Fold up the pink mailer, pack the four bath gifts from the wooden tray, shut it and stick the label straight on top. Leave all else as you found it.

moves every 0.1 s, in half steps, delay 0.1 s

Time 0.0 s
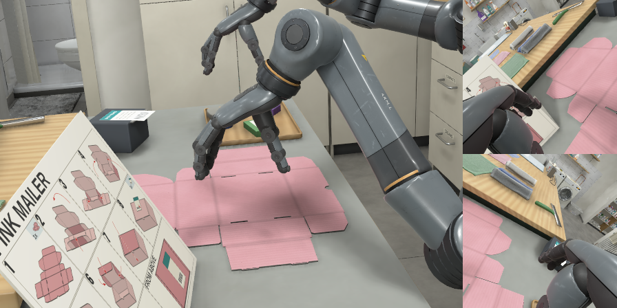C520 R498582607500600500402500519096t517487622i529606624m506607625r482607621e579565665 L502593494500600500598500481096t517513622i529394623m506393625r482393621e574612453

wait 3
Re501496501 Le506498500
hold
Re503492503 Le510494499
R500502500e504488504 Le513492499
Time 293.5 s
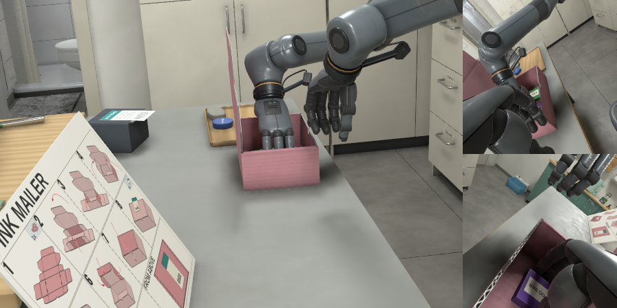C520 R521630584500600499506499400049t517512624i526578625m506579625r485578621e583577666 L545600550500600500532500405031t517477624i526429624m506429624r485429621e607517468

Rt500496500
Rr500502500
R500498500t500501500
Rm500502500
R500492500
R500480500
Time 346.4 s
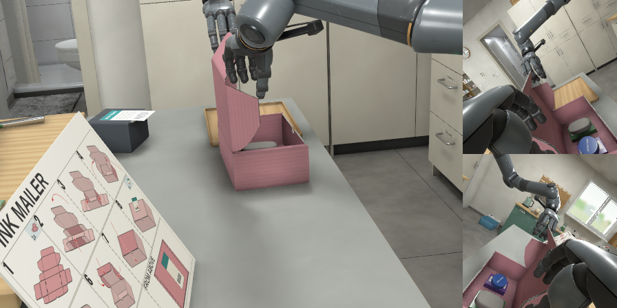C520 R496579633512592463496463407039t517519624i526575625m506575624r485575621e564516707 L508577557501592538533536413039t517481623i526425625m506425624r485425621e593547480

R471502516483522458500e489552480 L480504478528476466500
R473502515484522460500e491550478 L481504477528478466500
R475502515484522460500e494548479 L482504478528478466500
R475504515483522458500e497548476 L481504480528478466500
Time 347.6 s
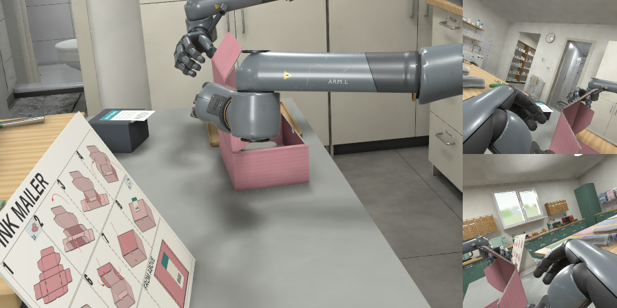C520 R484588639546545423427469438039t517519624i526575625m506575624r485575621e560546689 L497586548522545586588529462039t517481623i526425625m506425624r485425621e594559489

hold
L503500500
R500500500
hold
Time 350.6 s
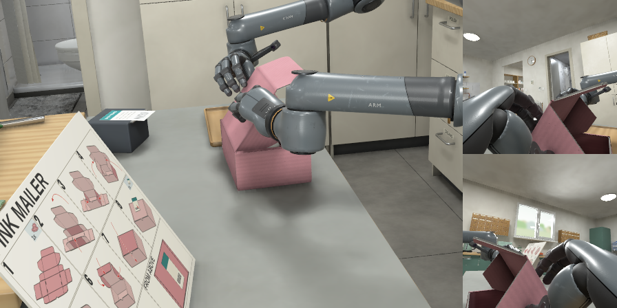C520 R505601623522556420450436441040t517519624i526575625m506575624r485575621e583560697 L513599571498556583566563459040t517481623i526424625m506425624r485425621e610571497

R513518502498500513500 L513522505498500515500
R503506500498500504500 L504508502
hold
hold
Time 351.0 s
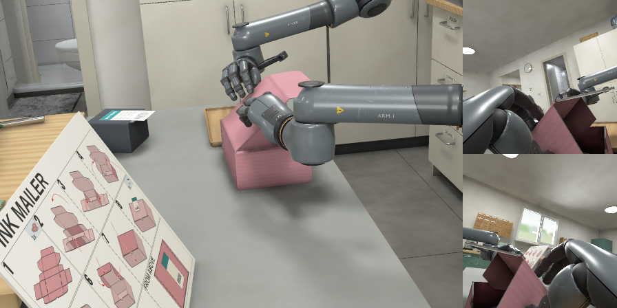C520 R507604623517556419456431442040t517519624i526575625m506575624r485575621e586563696 L515602571492557582560568458041t516482624i526424625m506425624r485425621e614574501

Lt500500499i500502499
hold
R501496504 L502496496t501505499i500497499m500495500r500495500
R501486513500500497500e500488514 L503484483500500497500t501506500i500496500
R502478523 L507472472499502496500i500496500
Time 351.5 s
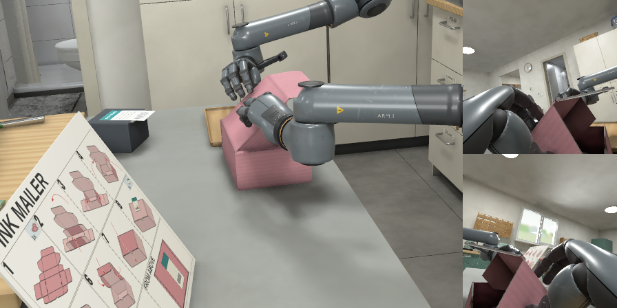C520 R507604623518556419456431442040t517518624i526575625m506575624r485575621e586562696 L515602571493557582560568458042t516483623i526424624m506424624r485424621e614573500

R500472530500500497500 L508462465494504497500
R493472525511498500500 L505456465479510501500t499500500e492456447
R478474512527492508500 L502452470459518506500e469432428
R463478499539488513500 L498452477446524509500
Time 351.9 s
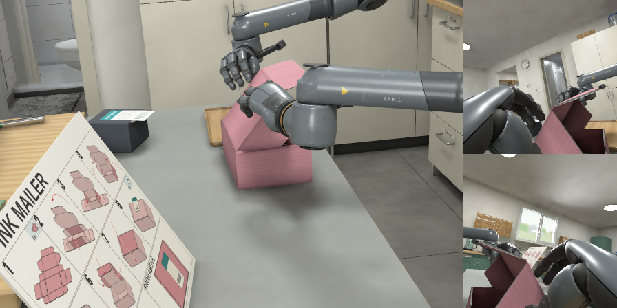C520 R507598629519559421455434440040t517519624i526575625m506575624r485575621e586558701 L516594564497563577559563450051t517488624i527420624m506420624r484420621e614567492

R455482487546488517500 L495456480440526509500t500499500
R454486483549486520500 L496456484440528509500
R455488481550486522500 L499456490442530511500
R457490480550486522500 L502456496444534514500
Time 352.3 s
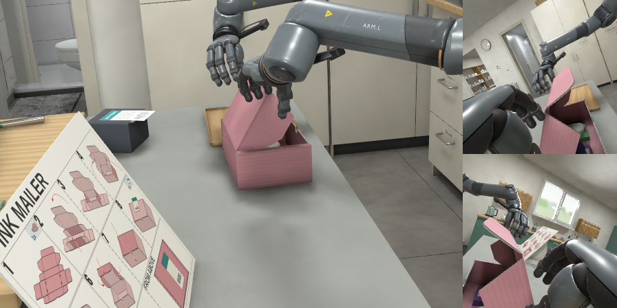C520 R498595628517583447469453417040t517519624i526575625m506575624r485575621e575548702 L516586559504590543542538418050t517487623i527420624m506420624r484420621e602550479

R458492479550486522500e441450481 L503458503450540514500
R457496472549484520500 L504460513459548511500
R458506460543480520500 L505462523467556509500
R466520452532476517500 L506464533476560506500
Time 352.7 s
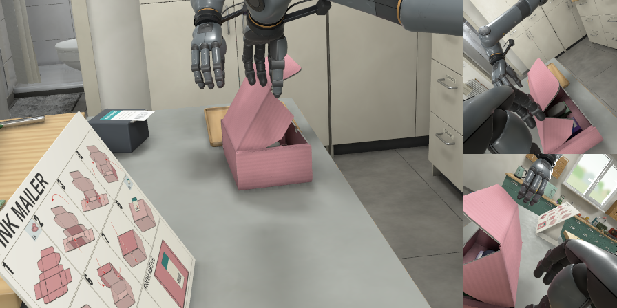C520 R487594624507598484485485402040t517519624i526575625m506575624r485575621e562538697 L517577558501600505512505401050t517487623i527420624m506420624r484420621e587539479

R479530446517476509500 L507468540484564504500
R489536444506478503500 L510470546490566504500
R493538446501478501500 L508472547491566503500
R496542455501480501500 L504478548491566503500
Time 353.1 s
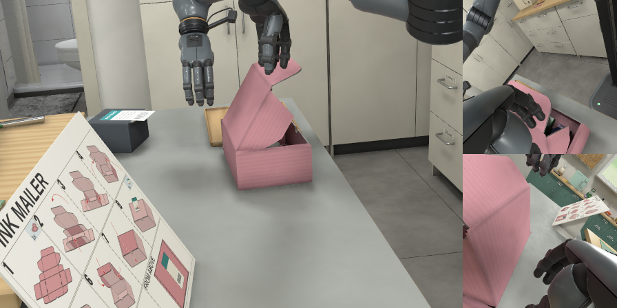C520 R482600613501600500503500400040t517519624i526575625m506575624r485575621e552539684 L518570566495600492464491407050t517487623i527420624m506420624r484420621e571537488

R498546466500486500500 L497486549491564503500
R502550482499492501500 L491498549491564505500e441484566
R503550494 L485506552494566505500e444466563
R504546502 L483510549496560507500e451456556
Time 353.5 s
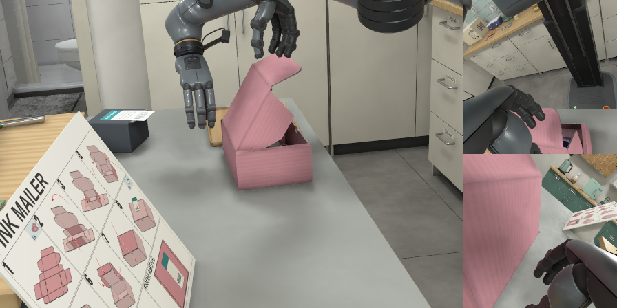C520 R481610606501600500515500401040t517519624i526575625m506575624r485575621e548542672 L518567576487599490424484437050t517487623i527420624m506420624r484420621e556534502

R503538500 L483510540497550506500e461460550
R501524499 L489508527498534504500e476478536
R501510499 L495502510500516503500e491490514
hold
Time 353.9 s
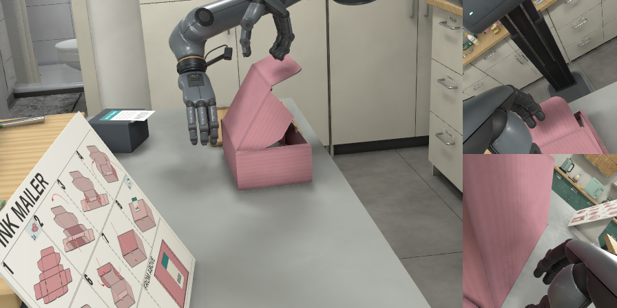C520 R482619606500600499515499401040t517519624i526575625m506575624r485575621e549545670 L514569585480598494407479470050t517487623i527420624m506420624r484420621e548526513

hold
L500500500500498500500
hold
hold
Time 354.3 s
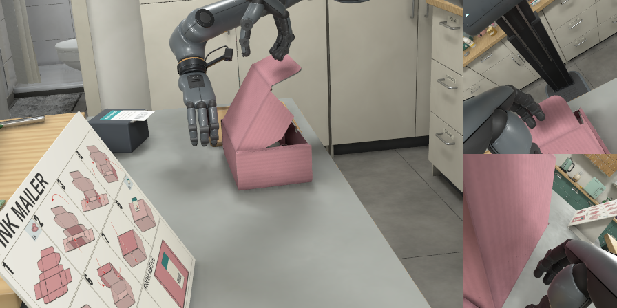C520 R482619606500600500515500401040t517519624i526575625m506575624r485575621e549546670 L514569585480598494406479472050t517487623i527420624m506420624r484420621e548525513

hold
R506500500 L506504500
R511502500 L508510500
R514502503 L510514499
